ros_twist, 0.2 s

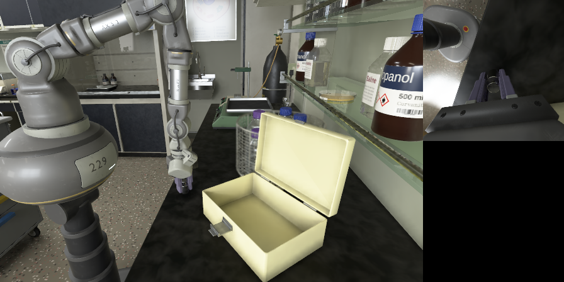R 340 162 28, 0 0 -100, 66 75 0, 27. Camera 680 -485 489, -31 87 -37, 95 32 -4

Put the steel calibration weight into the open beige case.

twist: {linear: {x: 0.082, y: -0.026, z: 0.110}, angular: {x: 0.00, y: 0.00, z: 0.00}}
gripper: {position: 0.001}
